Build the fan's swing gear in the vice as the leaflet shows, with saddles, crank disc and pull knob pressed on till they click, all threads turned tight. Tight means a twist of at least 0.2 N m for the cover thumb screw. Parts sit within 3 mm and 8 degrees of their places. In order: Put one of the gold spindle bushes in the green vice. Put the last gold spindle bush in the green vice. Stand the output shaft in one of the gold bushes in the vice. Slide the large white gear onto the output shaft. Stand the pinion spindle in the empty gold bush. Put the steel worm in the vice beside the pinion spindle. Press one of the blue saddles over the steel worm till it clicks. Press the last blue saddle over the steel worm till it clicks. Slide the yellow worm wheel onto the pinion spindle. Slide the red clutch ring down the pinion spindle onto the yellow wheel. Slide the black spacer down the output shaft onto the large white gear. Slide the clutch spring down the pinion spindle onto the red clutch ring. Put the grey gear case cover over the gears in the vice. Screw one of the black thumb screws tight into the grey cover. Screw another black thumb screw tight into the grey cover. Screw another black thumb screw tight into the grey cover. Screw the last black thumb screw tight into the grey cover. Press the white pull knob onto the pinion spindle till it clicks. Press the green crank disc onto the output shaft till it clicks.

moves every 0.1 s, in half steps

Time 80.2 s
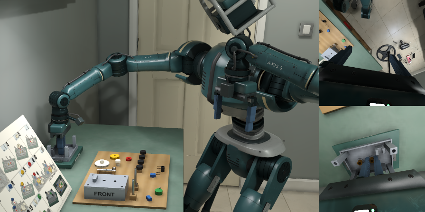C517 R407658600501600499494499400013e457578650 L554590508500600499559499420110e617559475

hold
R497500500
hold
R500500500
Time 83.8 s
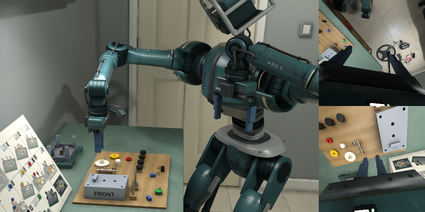C517 R453635555500600500490500400023e458564630 L554590508500600499559499419110e617559475

R577500424
R576500423
R576498423497502500500
R577500424
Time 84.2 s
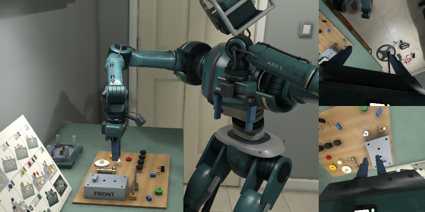C517 R470635540500600500489500401023e462564615 L554590508500600499559499419110e617559475

R576502425500502500500e533502424
R570508430e537502426
R549522450
R527536473
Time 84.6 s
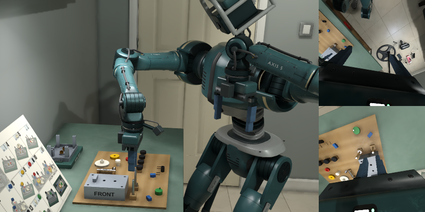C517 R483638528500600501488501401023e469565600 L554590508500600499559499419110e617559475

R508528491
hold
R500500500
hold
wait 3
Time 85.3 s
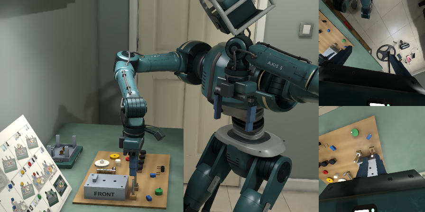C517 R483640527500600500488500401023e470567599 L554590508500600499559499419110e617559475

R499516498500502500497
R500534497
R502542499500500500500
R502538499
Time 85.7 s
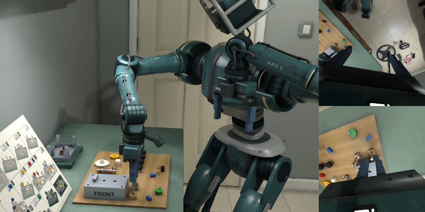C517 R483647527501600500488500401020e471571598 L554590508500600499559499419110e617559475

R500536500
R500532500
R500522500
R500508500
